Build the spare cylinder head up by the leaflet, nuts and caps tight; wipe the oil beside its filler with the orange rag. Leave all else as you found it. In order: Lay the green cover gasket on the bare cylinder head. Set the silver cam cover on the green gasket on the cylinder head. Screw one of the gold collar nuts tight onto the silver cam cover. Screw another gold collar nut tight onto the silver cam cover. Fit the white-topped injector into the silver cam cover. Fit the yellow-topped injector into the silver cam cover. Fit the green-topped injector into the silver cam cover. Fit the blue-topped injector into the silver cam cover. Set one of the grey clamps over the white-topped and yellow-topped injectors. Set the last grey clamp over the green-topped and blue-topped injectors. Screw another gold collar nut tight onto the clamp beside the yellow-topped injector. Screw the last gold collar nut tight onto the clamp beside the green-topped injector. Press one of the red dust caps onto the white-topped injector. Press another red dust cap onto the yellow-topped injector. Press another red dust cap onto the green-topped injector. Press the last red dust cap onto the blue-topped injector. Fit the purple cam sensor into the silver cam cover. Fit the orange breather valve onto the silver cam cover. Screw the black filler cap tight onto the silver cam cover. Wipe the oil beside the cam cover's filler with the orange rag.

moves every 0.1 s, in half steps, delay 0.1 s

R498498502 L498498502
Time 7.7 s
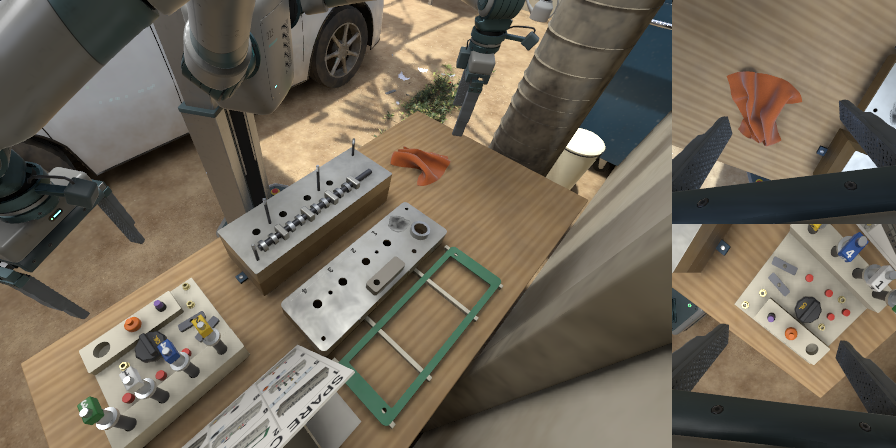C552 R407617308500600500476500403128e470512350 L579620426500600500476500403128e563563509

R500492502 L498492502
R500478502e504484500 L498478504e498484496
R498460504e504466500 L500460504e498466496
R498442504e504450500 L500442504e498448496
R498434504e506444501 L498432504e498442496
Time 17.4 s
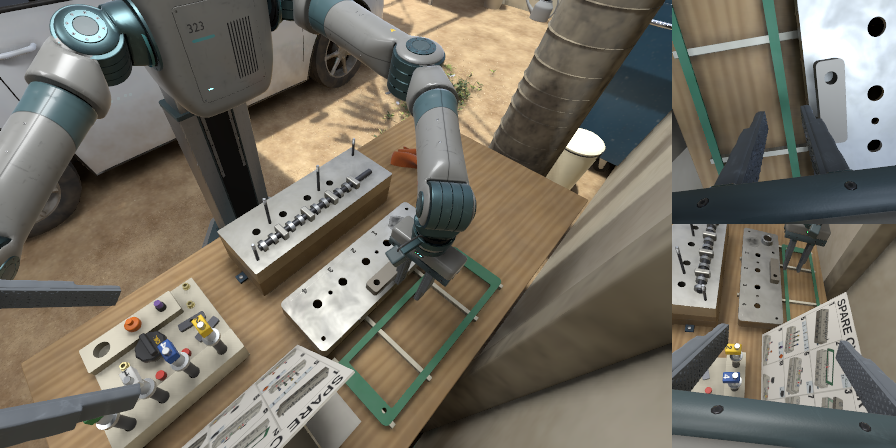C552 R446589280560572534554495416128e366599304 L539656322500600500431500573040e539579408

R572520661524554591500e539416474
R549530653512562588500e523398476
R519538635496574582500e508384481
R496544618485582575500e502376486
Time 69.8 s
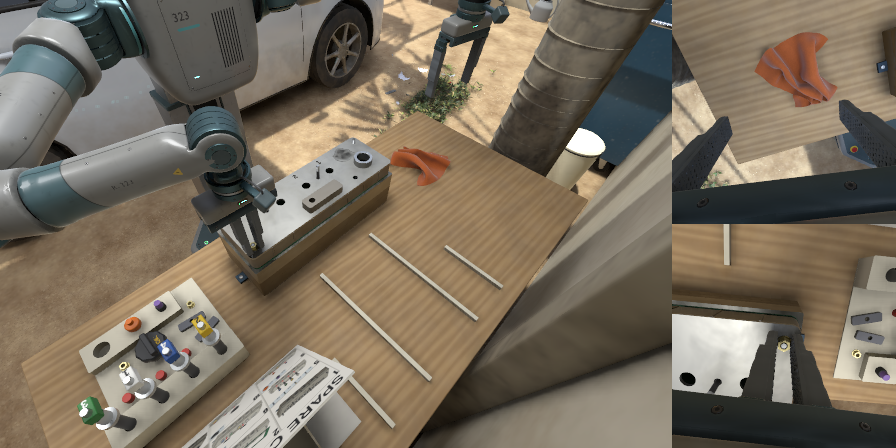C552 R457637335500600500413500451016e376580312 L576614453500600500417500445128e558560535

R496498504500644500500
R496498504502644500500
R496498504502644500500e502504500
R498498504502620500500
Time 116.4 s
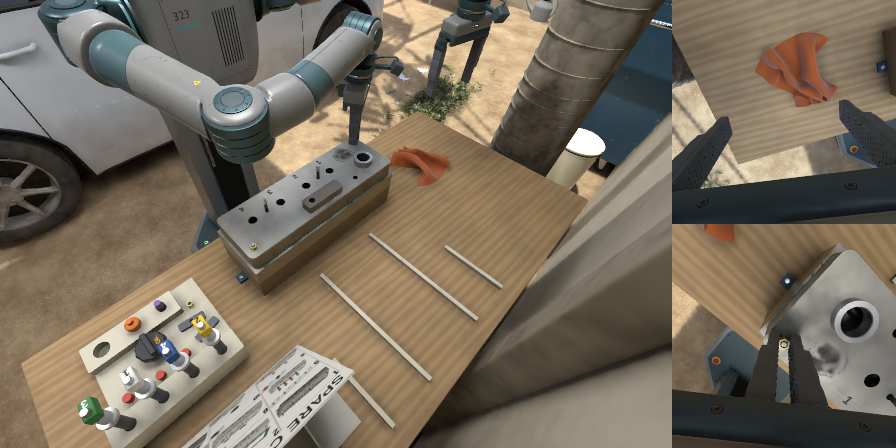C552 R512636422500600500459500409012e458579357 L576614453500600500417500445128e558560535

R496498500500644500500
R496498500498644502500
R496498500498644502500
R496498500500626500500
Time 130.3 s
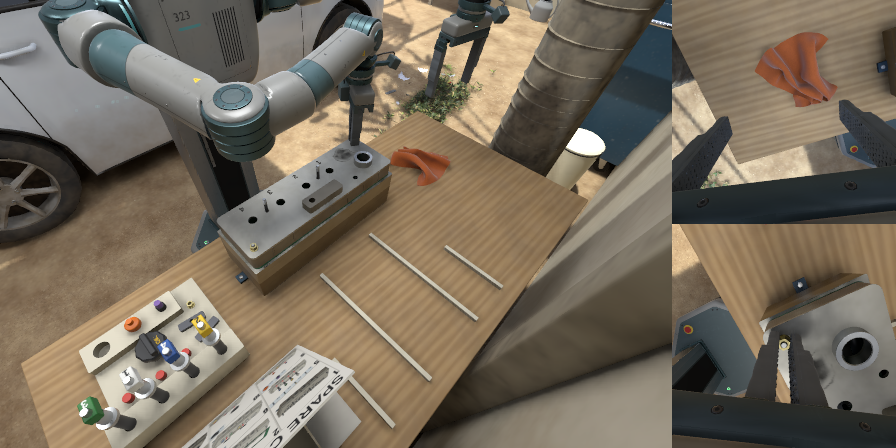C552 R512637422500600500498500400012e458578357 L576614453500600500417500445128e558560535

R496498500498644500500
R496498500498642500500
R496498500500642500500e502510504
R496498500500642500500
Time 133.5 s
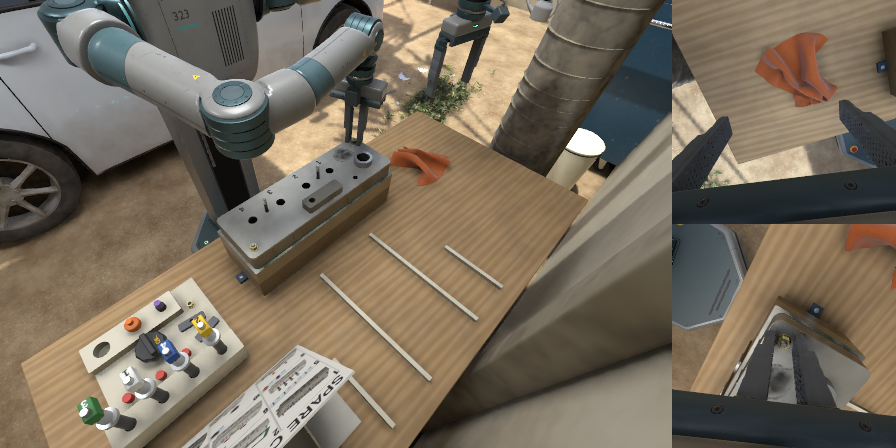C552 R512637422499600500598501478021e458575357 L576614453500600500417500445128e558560535

R496498500500358498500
R498498500500358498500
R498498500500356500500
R498498500500356500500
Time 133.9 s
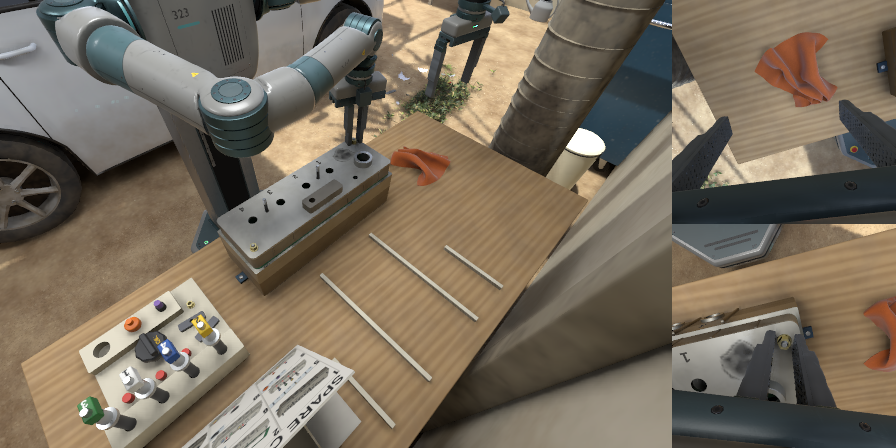C552 R512637422500600500584500555021e458574357 L576614453500600500417500445128e558560535

R498498502502356500500
R496498502502356500500
R496498500502356500500
R496498500500360500500
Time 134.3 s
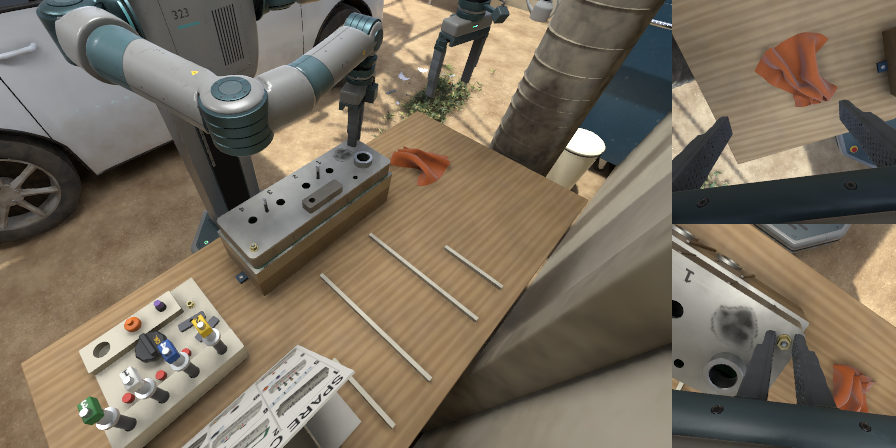C552 R512637422500600500518500598021e458574357 L576614453500600500417500445128e558560535

R498498500500394500500
R498498502500436500500
hold
R498498500500492500479
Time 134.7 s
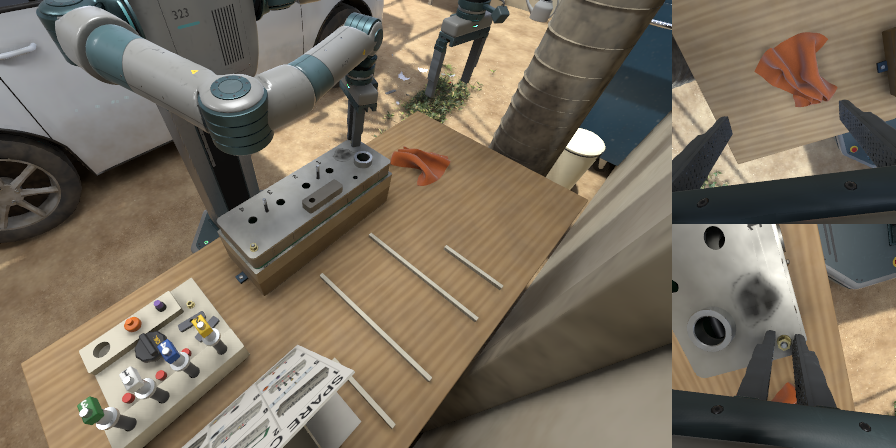C552 R512637422499600500463500593021e458573357 L576614453500600500417500445128e558560535

hold
hold
hold
R496498500500504500500e502494500
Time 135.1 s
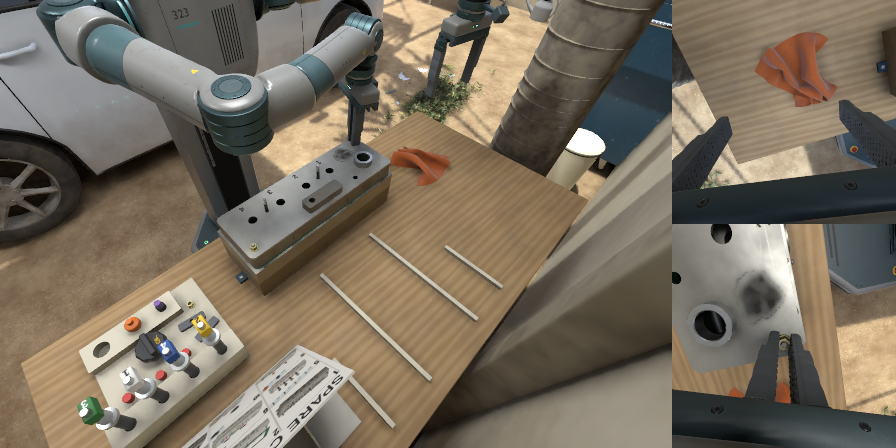C552 R512637422499600500461500592012e458573357 L576614453500600500417500445128e558560535

R496498500500536500500
R496498500500580500500
R496498500500616498500
R496498500500634498500
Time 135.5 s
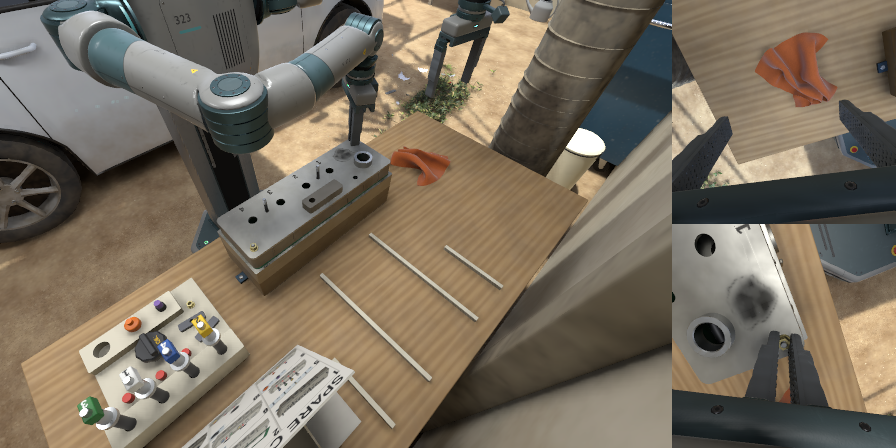C552 R512637422499600500494500600012e458573357 L576614453500600500417500445128e558561535

R496498500498640500500
R496498500498642500500
R498498500498642500500
R498498500498642500500
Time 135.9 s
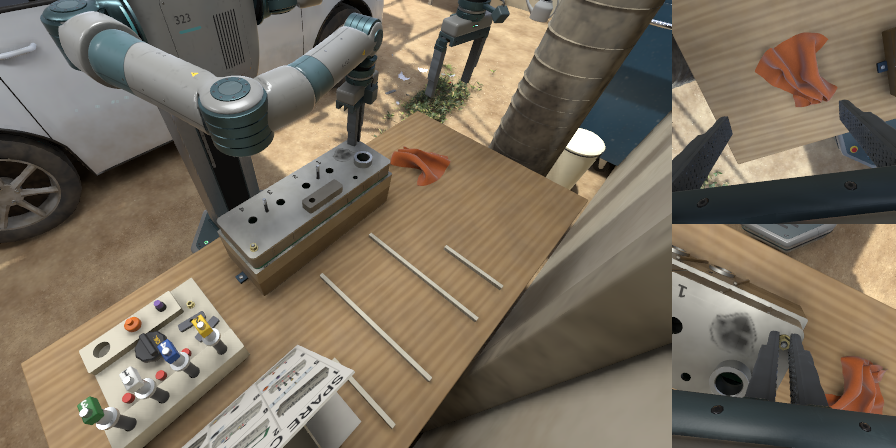C552 R512637422500600500567500575012e458574357 L576614453500600500417500445128e558561535

R496498500498642500500e502502504
R496498500498642500500
R496498500498642500500
R496498500498642500500
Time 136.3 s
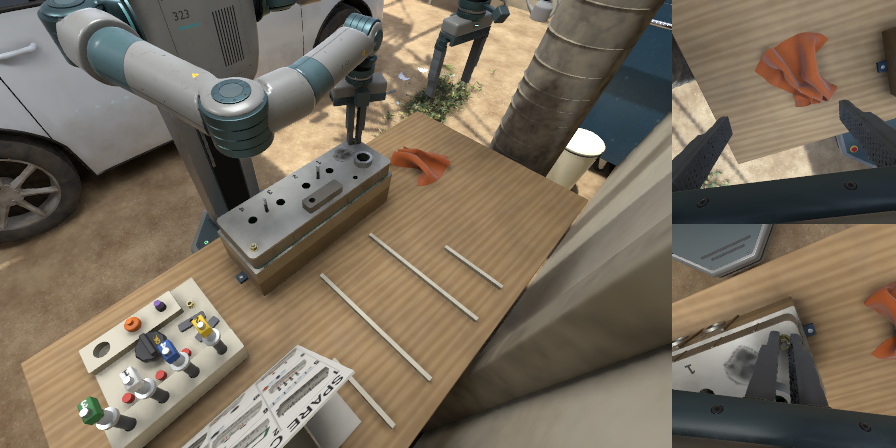C552 R512637422500600500600500505012e458575357 L576614453500600500417500445128e558560535

R496498500498644500500e502506502
R496498500500644500500
R496498500500642500500
R496498500500642500500
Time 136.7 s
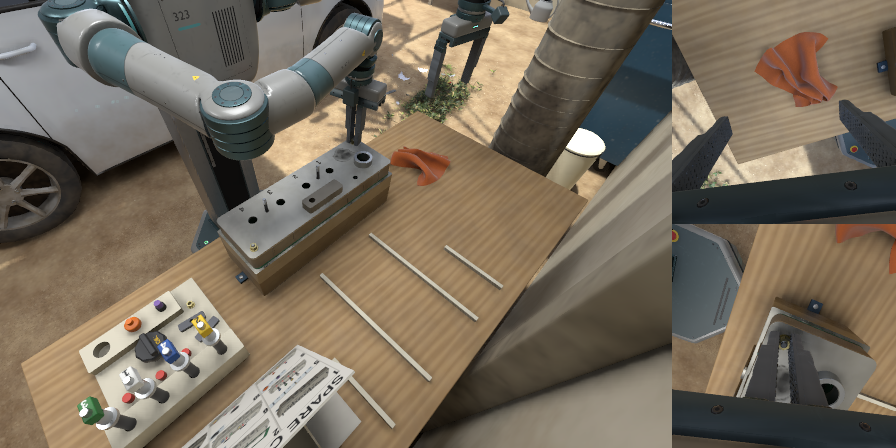C552 R512637422500600500573500431012e458576357 L576614453500600500417500445128e558560535

R496498500498642500500
R496498500498640500500e504502504
R496498500498606500500
R496498500500564500500
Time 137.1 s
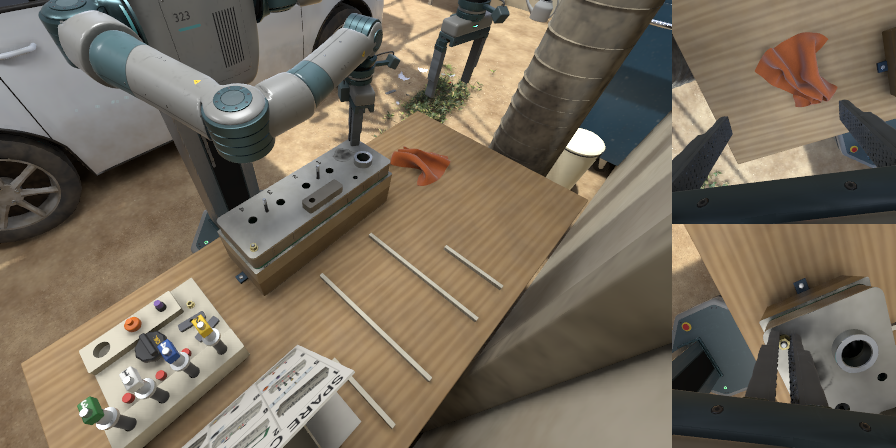C552 R512637422500600500506500400012e458577357 L576614453500600500417500445128e558561535

hold
hold
hold
hold
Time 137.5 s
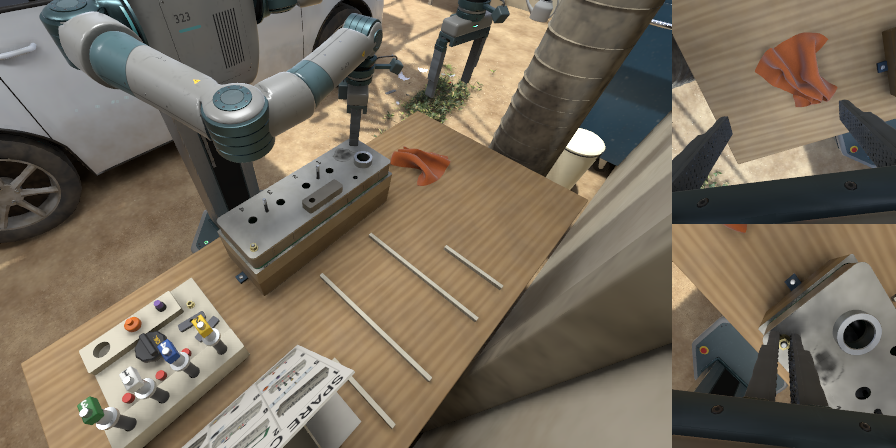C552 R512637422500600500494500400012e458577357 L576614453500600500417500445128e558561535

R496498500500508500500
R496498500500516500500
R496498500500522500500
R496498500500524500500
R496498500500524500500
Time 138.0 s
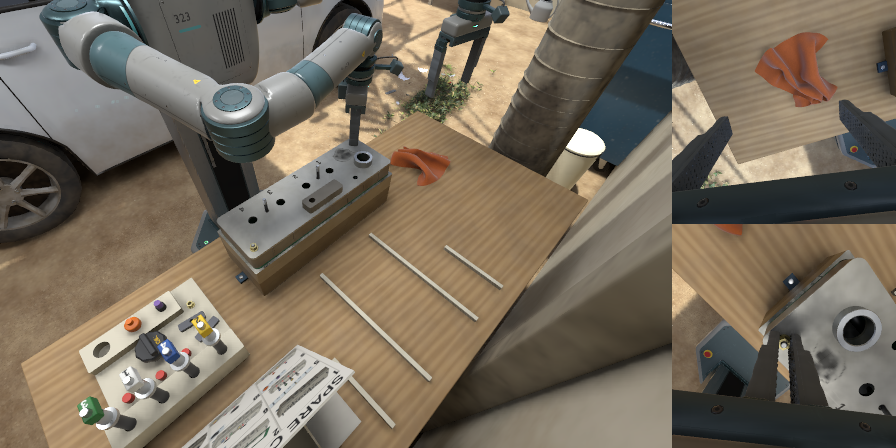C552 R512637422500600500485500401012e458577357 L576614453500600500417500445128e558561535

R496498500500524500500
R496498500500524500500
R496498500500524500500
R496498500500526500500
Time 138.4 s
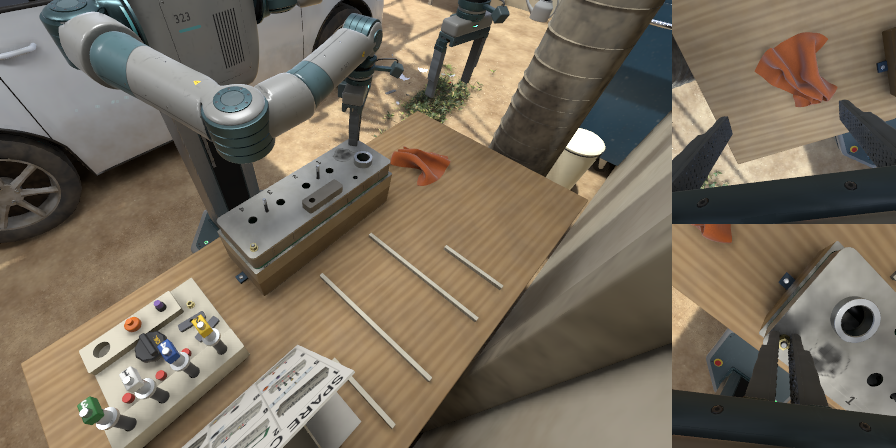C552 R512637422500600500472500404012e458578357 L576614453500600500417500445128e558561535

R496498500500526500500
R496498500500526500500
R496498500500524500500
R496498500500524500500
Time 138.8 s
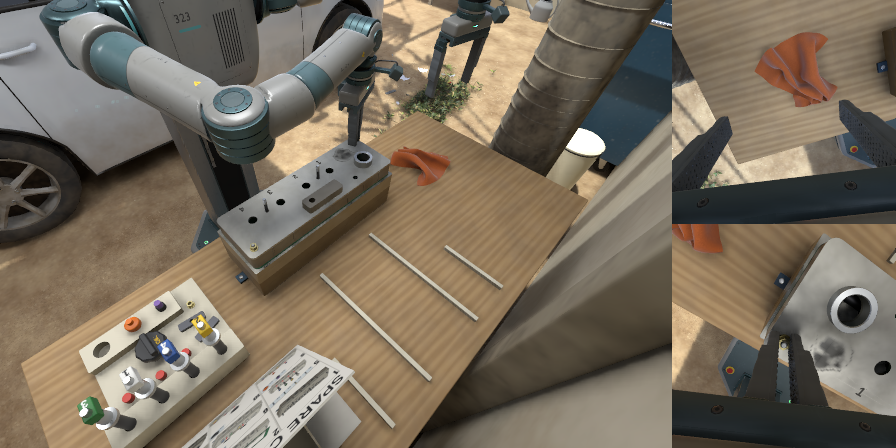C552 R512637422500600500458500409012e458578357 L576614453500600500417500445128e558561535

R496498500500524500500
R496498500500524500500
R496498500500526500500
R496498500500526500500
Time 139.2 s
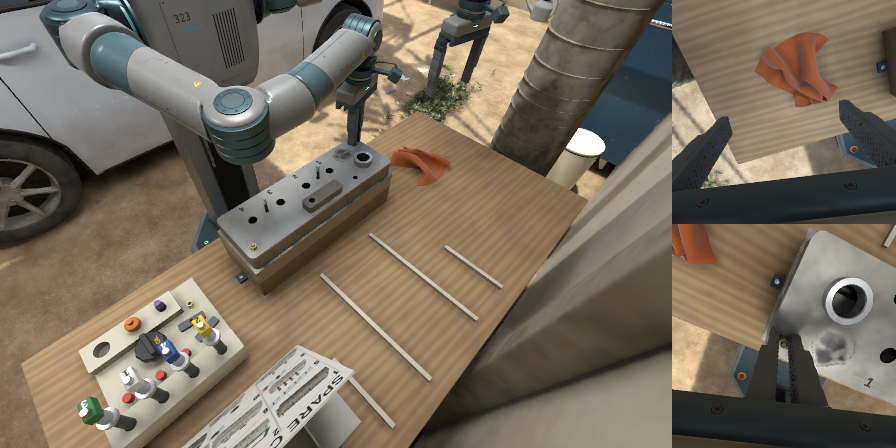C552 R512637422500600500447500415012e458579357 L576614453500600500417500445128e558561535

R496498500500526502500
R496498500500524502500
R496498500500524500500
R496498500498526500500
